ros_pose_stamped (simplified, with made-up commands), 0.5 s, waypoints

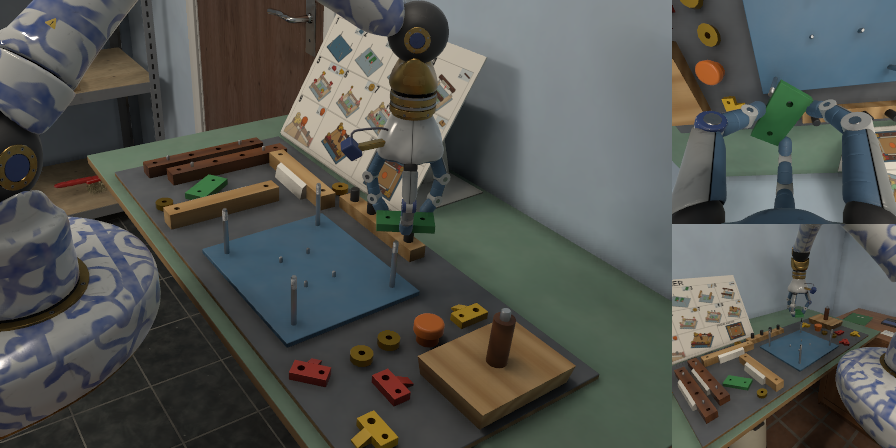R 554 -92 127, 1 -2 -100, 58 82 0, 52, tips 0 -32 147, 30 19 148, -30 19 148. Base. Camera 1 -744 609, 48 71 -51, 84 -54 3
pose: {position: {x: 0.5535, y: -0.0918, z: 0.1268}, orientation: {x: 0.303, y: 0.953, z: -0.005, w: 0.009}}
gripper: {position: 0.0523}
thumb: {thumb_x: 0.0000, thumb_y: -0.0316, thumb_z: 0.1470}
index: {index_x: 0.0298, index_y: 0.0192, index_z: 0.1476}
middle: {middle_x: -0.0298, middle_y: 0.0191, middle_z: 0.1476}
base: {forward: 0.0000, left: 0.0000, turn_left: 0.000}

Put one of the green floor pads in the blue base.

pose: {position: {x: 0.4718, y: -0.0472, z: 0.1022}, orientation: {x: 0.064, y: 0.998, z: -0.012, w: 0.002}}
gripper: {position: 0.0376}
thumb: {thumb_x: 0.0000, thumb_y: -0.0173, thumb_z: 0.1425}
index: {index_x: 0.0250, index_y: 0.0094, index_z: 0.1455}
middle: {middle_x: -0.0249, middle_y: 0.0093, middle_z: 0.1455}
base: {forward: 0.0000, left: -0.0001, turn_left: 0.000}
